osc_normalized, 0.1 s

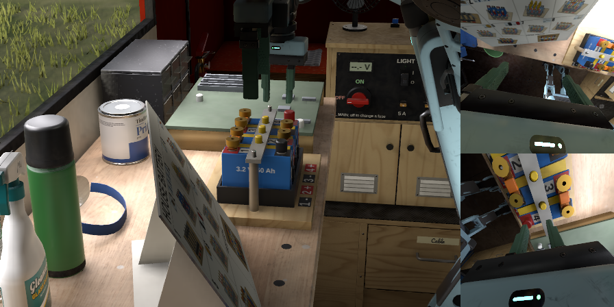R 391 -78 179, 1 0 -100, 100 -9 1, 36. L 376 339 345, 0 0 -100, 0 -100 0, 110. Base. Camera 228 1389 669, 16 -91 -39, -99 -17 -2

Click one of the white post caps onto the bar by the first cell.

[-0.041, -0.167, -0.033, 0.002, -0.001, -0.061, 0.46, 0.000, 0.000, 0.000, 0.000, 0.000, 0.000, -1.00, 0.000, 0.000, 0.000]
